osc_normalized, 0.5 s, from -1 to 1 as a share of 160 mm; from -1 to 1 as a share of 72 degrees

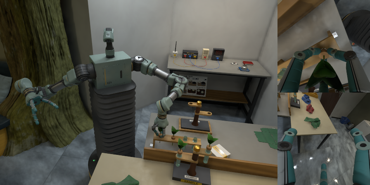R 288 -506 354, 83 34 -45, 34 -94 -6, 142, tips 0 -82 147, 71 41 147, -71 41 147. L 497 178 113, 0 0 -100, -58 -82 0, 20, tips 0 18 146, 15 -8 146, -16 -9 146. Base. Camera 1378 -423 1058, -78 38 -50, 43 90 2

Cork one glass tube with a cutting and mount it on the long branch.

[0.000, 0.000, 0.000, 0.000, 0.000, 0.000, -1.00, 0.000, 0.000, 0.000, 0.000, 0.000, 0.000, 0.000, 0.000, 0.000, 0.011, 0.018, 0.495, 0.001, 0.000, 0.048, 0.94, 0.000, 0.000, 0.000, 0.000, 0.000, 0.000, 0.000, 0.000, 0.000, 0.000, 0.000, 0.000]
